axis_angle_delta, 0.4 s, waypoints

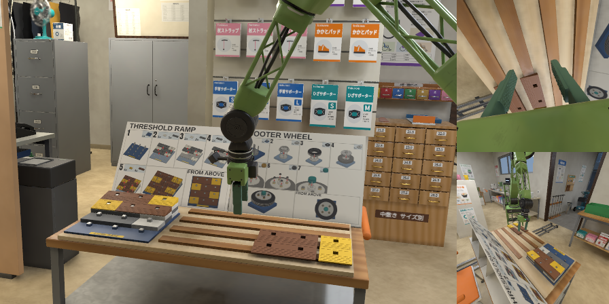R 816 42 103, 10 -19 -98, 46 -86 21, 66. Base. Camera 48 969 478, 65 -74 -19, -75 -67 3

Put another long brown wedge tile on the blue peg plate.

position: -10.7 -4.6 -1.7; rotation: -0.24 0.88 -0.40 0.4
